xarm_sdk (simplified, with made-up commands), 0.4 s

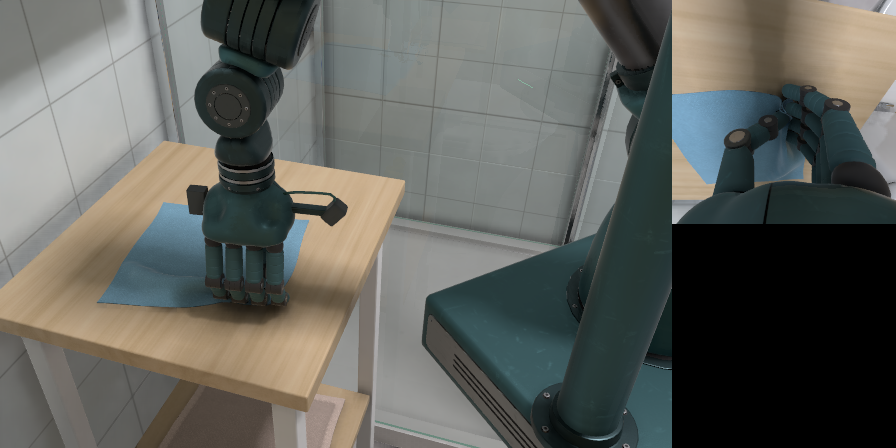R 287 350 17, -3 3 -100, -81 59 4, 0, tips 0 -4 140, 35 6 145, 12 10 145, -12 10 145, -35 6 144. Camera -292 533 543, 72 -36 -59, -45 -89 -1
arm.set_servo_cartesian([286.7, 350.4, 17.2, 177.6, 0.3, -126.2])
arm.set_gripper_position(0)
arm.move_thumb(0.0, -4.3, 140.1)
arm.move_index(34.5, 6.2, 144.8)
arm.move_middle(11.5, 9.6, 145.0)
arm.move_ring(-11.5, 9.7, 145.1)
arm.move_little(-34.5, 6.5, 144.3)

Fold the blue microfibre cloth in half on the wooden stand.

arm.set_servo_cartesian([312.0, 329.8, 55.2, 176.5, 0.0, -126.3])
arm.set_gripper_position(3)
arm.move_thumb(0.0, 1.2, 138.0)
arm.move_index(34.5, 5.2, 144.8)
arm.move_middle(11.5, 4.7, 143.9)
arm.move_ring(-11.5, 4.9, 143.9)
arm.move_little(-34.5, 4.2, 144.3)
